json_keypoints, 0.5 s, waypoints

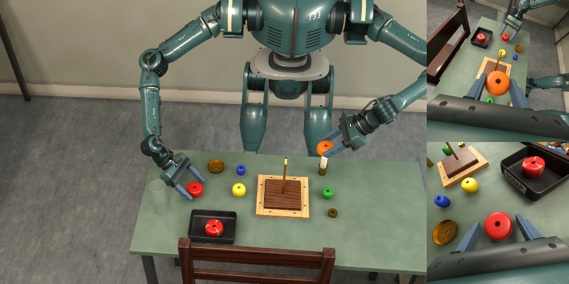R 508 -307 23, 26 68 -68, 93 -36 -1, 76. L 493 112 248, 8 -72 -69, -99 -11 -1, 49. Base. Camera 1668 -62 1464, -69 -10 -72, -11 99 -3
{"right": {"points": [477.4, -388.6, 105.3, 463.7, -289.2, 23.9, 552.8, -323.9, 22.8]}, "left": {"points": [482.5, 199.2, 330.0, 458.3, 108.7, 247.5, 526.8, 116.1, 248.0]}, "base": [0.0, 0.0, 0.000]}

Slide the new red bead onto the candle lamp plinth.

{"right": {"points": [477.2, -388.6, 105.6, 477.2, -294.6, 23.9, 539.2, -318.9, 23.2]}, "left": {"points": [482.5, 199.3, 330.1, 463.2, 109.3, 247.6, 521.9, 115.7, 248.0]}, "base": [0.0, -0.2, 0.000]}
